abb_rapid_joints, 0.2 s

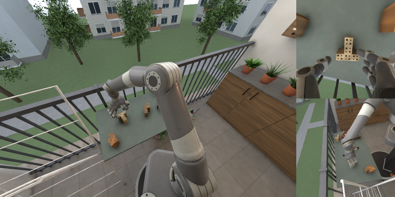R joints -31 41 28 93 -40 61 -88, 429 463 105, 0 0 -100, -76 65 0, 100, tips 0 -55 176, 30 41 178, 0 68 179, -30 68 178. Torso joints 780. Base. Camera 16 169 806, 64 10 -76, 16 -99 0
MoveAbsJ [-31.2,41.2,28.3,92.7,-39.8,61.2,-88.0], vmax, fine, tool0;
g_MoveTo 100.1;
Set_thumb [0.0,-55.5,176.1];
Set_index [30.3,41.0,178.0];
Set_middle [0.0,67.9,178.5];
Set_ring [-30.3,68.0,178.5];
Set_torso [780.3];
Set_base [0.0,0.0,0.0];

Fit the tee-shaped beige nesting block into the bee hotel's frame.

MoveAbsJ [-31.5,42.4,27.9,92.9,-40.1,59.7,-87.3], vmax, fine, tool0;
Set_thumb [0.0,-55.1,176.1];
Set_index [30.3,40.2,177.9];
Set_middle [0.0,68.3,178.5];
Set_ring [-30.3,69.0,178.5];
Set_base [-0.1,0.0,0.0];
